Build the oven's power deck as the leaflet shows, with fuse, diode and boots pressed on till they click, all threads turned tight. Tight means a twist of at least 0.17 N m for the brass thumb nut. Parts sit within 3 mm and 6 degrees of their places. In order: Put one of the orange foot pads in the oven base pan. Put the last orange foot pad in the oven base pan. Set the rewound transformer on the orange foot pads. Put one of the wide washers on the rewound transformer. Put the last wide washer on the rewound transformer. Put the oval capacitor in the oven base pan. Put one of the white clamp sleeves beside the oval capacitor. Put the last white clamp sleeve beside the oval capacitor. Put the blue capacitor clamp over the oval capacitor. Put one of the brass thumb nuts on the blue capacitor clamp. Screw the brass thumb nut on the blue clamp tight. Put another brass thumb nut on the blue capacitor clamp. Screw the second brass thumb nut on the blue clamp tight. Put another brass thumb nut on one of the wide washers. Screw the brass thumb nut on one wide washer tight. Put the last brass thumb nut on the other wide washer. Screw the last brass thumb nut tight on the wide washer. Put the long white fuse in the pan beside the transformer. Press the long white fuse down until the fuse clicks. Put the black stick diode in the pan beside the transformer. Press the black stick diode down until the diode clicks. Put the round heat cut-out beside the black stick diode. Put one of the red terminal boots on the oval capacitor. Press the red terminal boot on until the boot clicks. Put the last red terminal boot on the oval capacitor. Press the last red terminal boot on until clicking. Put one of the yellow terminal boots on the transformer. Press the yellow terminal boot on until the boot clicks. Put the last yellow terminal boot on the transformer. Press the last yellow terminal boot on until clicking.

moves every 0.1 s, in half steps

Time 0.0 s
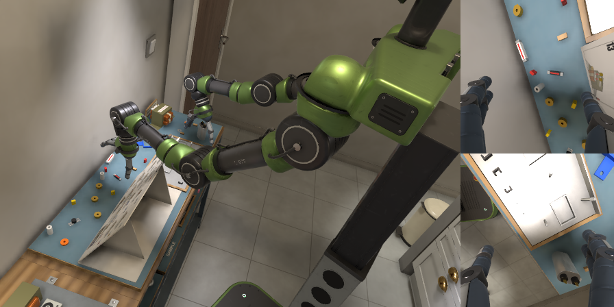C538 R512729552501600500422500563126t500425646i512574647m488574647e565642517 L438728487463588530568548445126t500575645i512426647m488426647e514665425

R506496495 L504498498
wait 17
R505496496t500501500i500499500m500499500 L502496499t500499500i500501500m500501500
R495498498506506504500t500509500i500491500m500491500 L503488507505496502500t500491500i500509500m500509500
R481502498513512505500t500512500i500488500m500488500 L508476518510490502500t500488500i500512500m500512500
R463506495525524511500t500511500i500489500m500489500 L514458531521480503500t500489500i500511500m500511500
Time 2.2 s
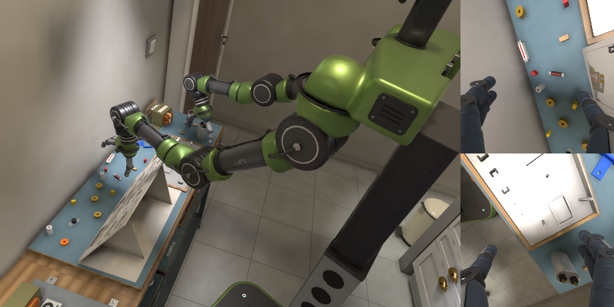C538 R511729553499600502424498565116t500433646i512566647m488566647e565642517 L438726488462587531569549447117t500568646i512434647m488434647e514665425

R443510491535534515500t500510499i500490499m500490499 L521440537529470502500t500489500i500511500m500511500
R424512482544550524500t500511500i500489500m500489500 L527416536540456501500t500489500i500511500m500511500
R411510473549566530500t500511500i500489500m500489500 L534398526549444497500t500489500i500511500m500511500
R411508455546578538500t500512500i500488500m500488500 L538390502553432491500t500489500i500511500m500511500
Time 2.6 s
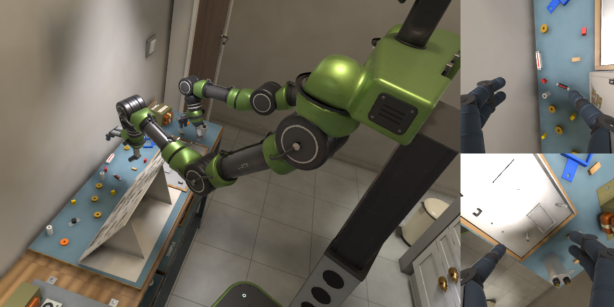C538 R500731552493597524441477577090t500446646i512553647m488553647e566649510 L441716494454580538577557471090t500554646i512447647m488447647e519670422

R421504442541586545500t500511497i500489496m500489496 L541390475553426482500t500489498i500511497m500511497
R439504425530592550500t500511493i500489492m500489492 L542398443550424475500t500489494i500511493m500511493
R462502412519594555500t500512486i500487485m500487485 L542410419546424470500t500488488i500512487m500512487
R490502401507592558500t500512486i500488487m500488487 L543422401541426466500t500488486i500512487m500512487
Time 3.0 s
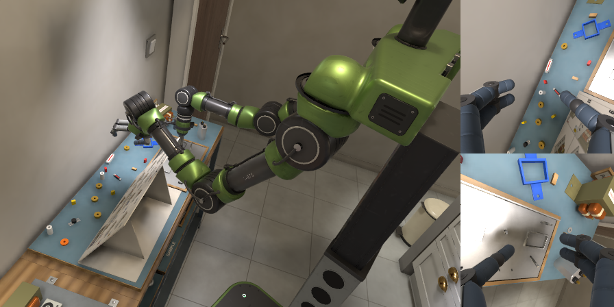C538 R488732543488588546489452587060t500460639i512537639m488537639e572662497 L446700488447575539584550519061t500540640i512462640m488462640e526677413

R516500396497590561500t500511490i500489491m500489491 L543434388538428463500t500489489i500511490m500511490
R547498392489584562500t500502500i500499500m500499500 L545444378533430461500t500492496i500504498m500504498
R573494396482578561500t500511494i500492497m500492497 L550454374529432458500t500495498i500503498m500503498
R603490404479568560500t500503498i500498499m500498499 L555460371527432457500t500496499i500504499m500504499
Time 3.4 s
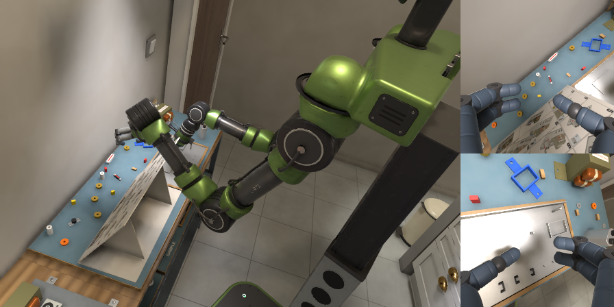C538 R492732527483584551543460581042t500470631i512529632m488529632e592679485 L453690470449579533578526557041t500529631i512471632m488471632e533683403

R626482416478560557500t500515492i500488495m500488495 L560464371526434455500t500489494i500509496m500509496
R647474432479550551500t500499501i500500501m500500501 L563470374524436456500t500498500i500503500m500503500
R658464447484542547500t500507498i500494499m500494499 L565472382522442457500t500492497i500505498m500505498
R666456464492534539500t500495504i500503502m500503502 L561478397517448461500t500504502i500498501m500498501
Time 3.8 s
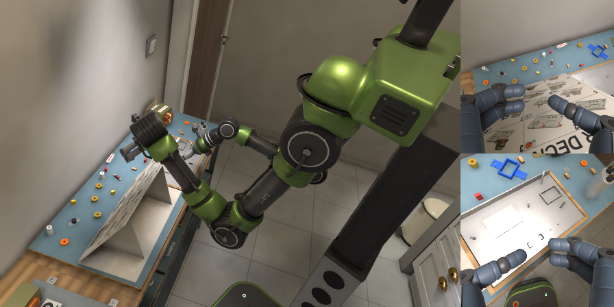C538 R512729515473584548573485566027t500478627i512522630m488522630e622689474 L462686450457586528556501583029t500523628i512477630m488477630e542686394

R670448477498528534500 L552482417515458467500
R666444488504524527500 L541488440510468473500
R659442496507518521500 L529490458507478481500
R639444500511514515500t500499500i500501500m500501500
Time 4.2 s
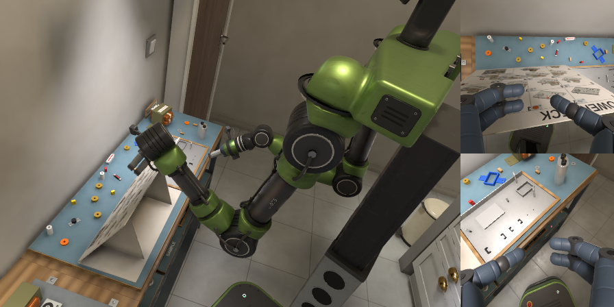C538 R537721512466579551583499556032t500475630i512524631m488524631e651688465 L469683439466590527538487592034t500526629i512475630m488475630e547688390

R615450502513510509500 L510496489502494495500
R585460503511508506500 L505498496
R560472501510506502500
R536484501
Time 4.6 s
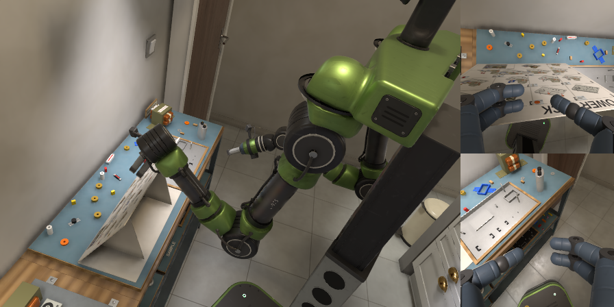C538 R552714512465574557586500552033t500474630i512525631m488525631e666683458 L470683438467591527535485592034t500526629i512475630m488475630e547688389

hold
hold
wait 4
L504498498
R504498498 L505498497
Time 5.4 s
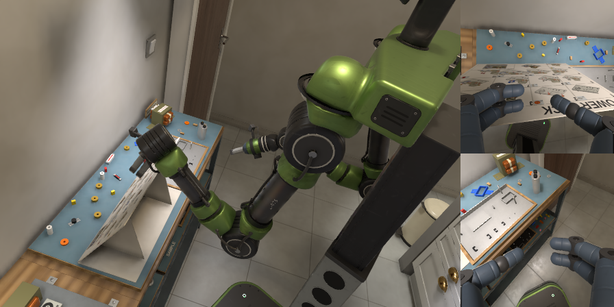C538 R554713512466574559586499551033t500474630i512525631m488525631e668682457 L470683438467591527535485592034t500526629i512475630m488475630e547688389

hold
hold
hold
hold
L502498499 B502498502
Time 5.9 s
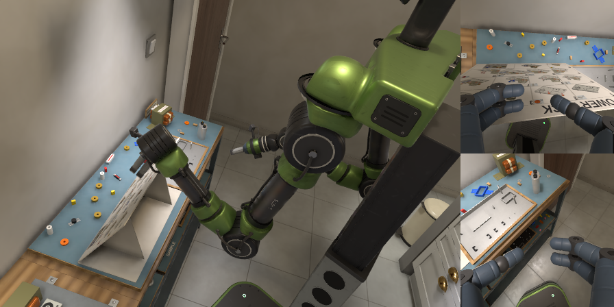C538 R554713512466574559586499551033t500474630i512525631m488525631e668682457 L470683438467591527535485592034t500526629i512475630m488475630e548688389

B507492508
B514483517
B522474526
B529466533
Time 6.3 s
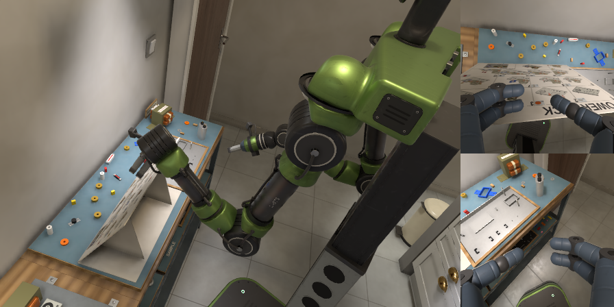C538 R550712516464573558584499555033t500474630i512525631m488525631e666682467 L469683438466591526531485594034t500526629i512475630m488475630e549688394

R500504511498500501500 B535460540
B540455546
B544451551
B547449553
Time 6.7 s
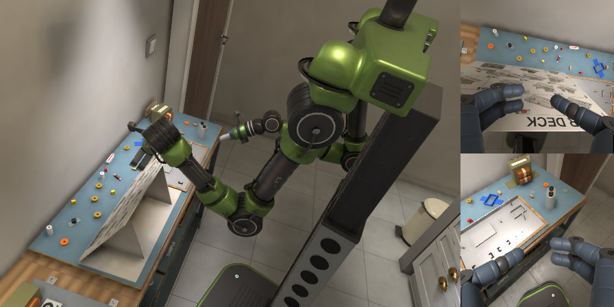C538 R536713532457574552576499565033t500474630i512525631m488525631e657682497 L466683445463591521519485597034t500526629i512475630m488475630e550688410

B548448554
B547449553
B544451550
B540456546
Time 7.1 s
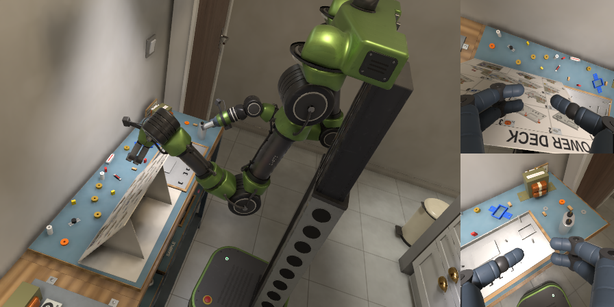C538 R516713548449574545565499576033t500474630i512525631m488525631e642682531 L460683451461591515504486599034t500526629i512475630m488475630e549688429

B535461541
B529467535
B522474526
B514483517
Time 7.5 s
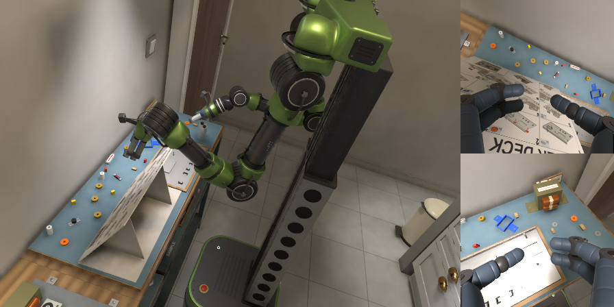C538 R503713556445574539558499582033t500474630i512525631m488525631e629681553 L457683454459591511495486599034t500526629i512475630m488475630e547688441

B507492508
hold
hold
hold
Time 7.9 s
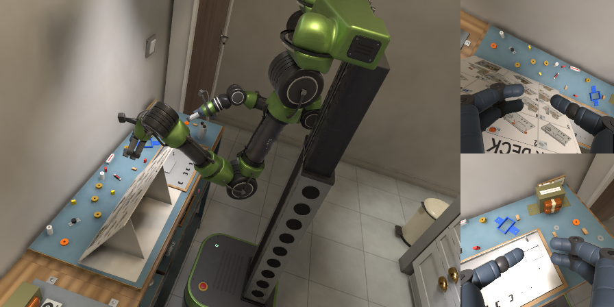C538 R501713557444574538556499583033t500474630i512525631m488525631e627681555 L456683454459591510493485599034t500526629i512475630m488475630e547688443

hold
hold
hold
hold
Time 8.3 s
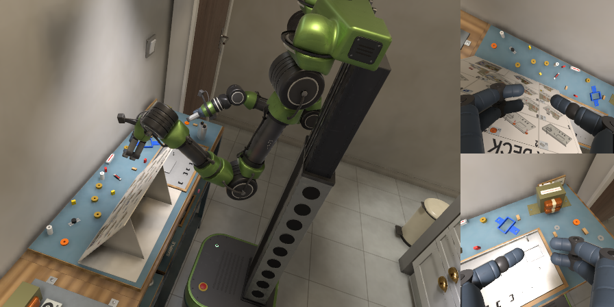C538 R500713557444574538556499583033t500474630i512525631m488525631e627682555 L456683454459591510493486599034t500526629i512475630m488475630e547688443

hold
hold
R504498498
hold
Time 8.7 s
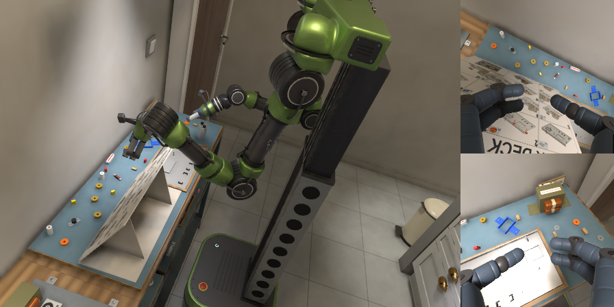C538 R500713557444574538556499583033t500474630i512525631m488525631e627682555 L456683454459591510493485599034t500526629i512475630m488475630e547688443

hold
R498496490496500498500
R496494478490502494500
R490498460478504486500
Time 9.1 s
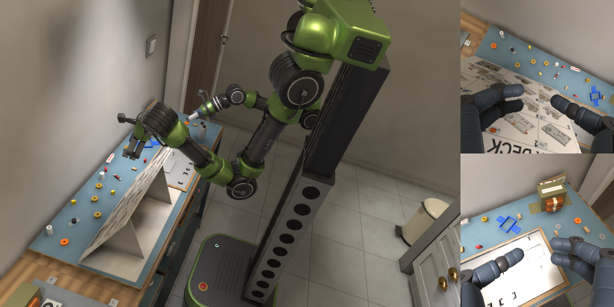C538 R500713555446576537557500583033t500474630i512525631m488525631e626682556 L456683454459591510493486599034t500526629i512475630m488475630e547688443

R484506442464506480500
R477518422446510472500
R471526404432512465500
R469532392424516461500
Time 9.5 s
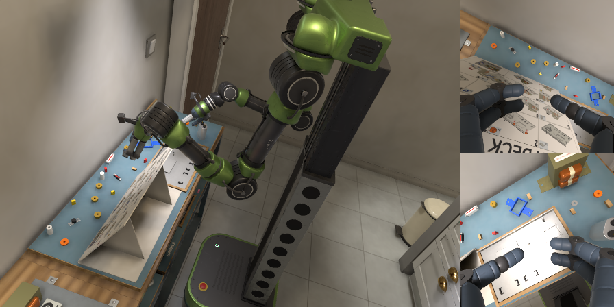C538 R496716543459590516562514577033t500474630i512525631m488525631e616686556 L456683454459591510493486599034t500526629i512475630m488475630e547688443

R467534388422516461500
R467536384422516459500
R467538384424516459500
R467538384422518457500
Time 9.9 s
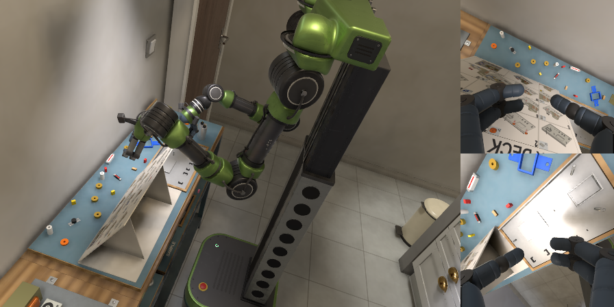C538 R491722524480596481573528562033t500474630i512525631m488525631e602689554 L456683454459591510493486599034t500526629i512475630m488475630e547688443

R467538388424518455500
R469536392424518455500
R471534400426516455500
R475530414434514461500
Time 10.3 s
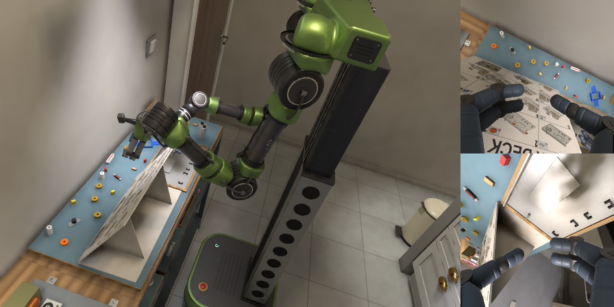C538 R487728507498584446585530543033t500474630i512525631m488525631e590689553 L456683454459591510493485599034t500526629i512475630m488475630e547688443

R481524432444512468500
R486518450458508476500
R492512466472506484500
R496506480484504492500
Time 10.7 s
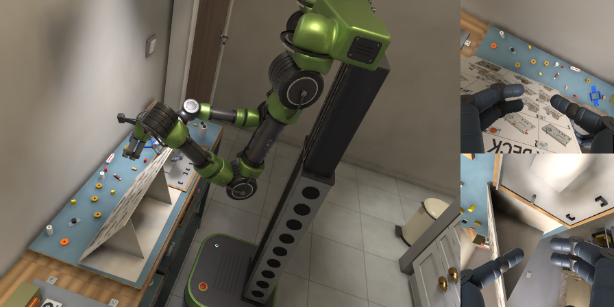C538 R484730498506570428591527533033t500474630i512525631m488525631e583689553 L456683454459591510493485599034t500526629i512475630m488475630e547688443

R498502490
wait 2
R502500500
hold
R502500498
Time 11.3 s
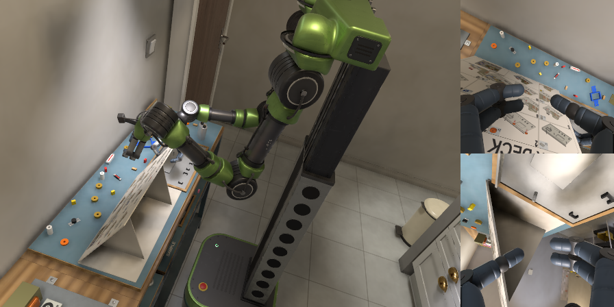C538 R484731497506568427591527532033t500474630i512525631m488525631e583689552 L456683454459591510493485599034t500526629i512475630m488475630e547688443

R500500484
R496500470498500502500
R494498464
R494498468
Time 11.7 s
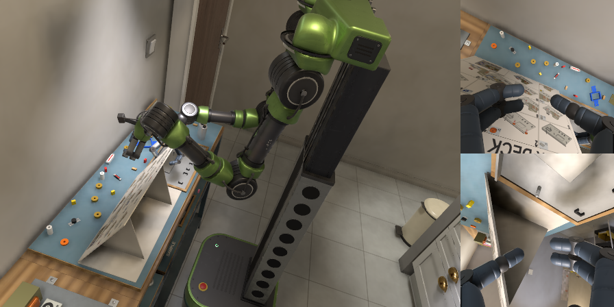C538 R483731493505568427591527532033t500474630i512525631m488525631e582689552 L456683454459591510493485599034t500526629i512475630m488475630e547688443

R496498474500500500500
R498498480
R498498478
R496498474
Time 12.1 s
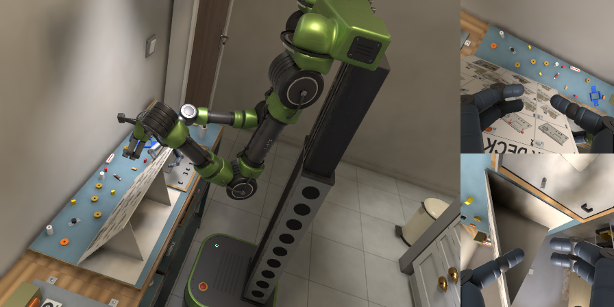C538 R483731490505568426591527531033t500474629i512525631m488525631e581689552 L456683454459591510493486599034t500526629i512475630m488475630e547688443

R494498470t500499500
R494500466
R494500464
R494498466
